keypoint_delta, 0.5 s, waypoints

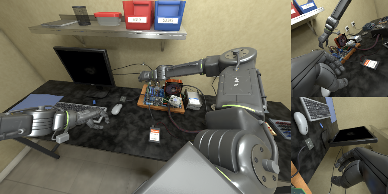R -11 418 591, -6 78 62, -98 -17 12, 19, tips 13 24 105, 20 56 105, 5 55 106, -8 33 55, -18 33 50. L -184 394 235, 34 94 3, -56 23 -79, 17, tips 13 -25 104, 20 -54 105, 6 -55 105, -8 -34 56, -18 -33 50. Camera 643, 0 70 72, 100 0 0

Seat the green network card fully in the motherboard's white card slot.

done
